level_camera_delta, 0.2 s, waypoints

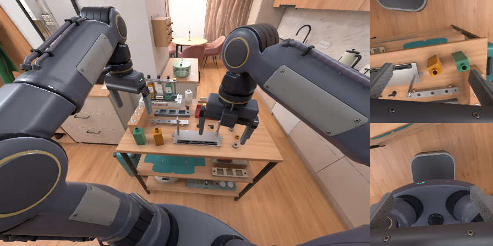R 108 279 237, 0 100 0, 95 0 -30, 110. L -178 261 349, 0 100 0, -95 0 30, 110. Base. Head 18 44. Camera 646, 0 70 72, 100 0 0

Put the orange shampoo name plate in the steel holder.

R500500500 L500500500
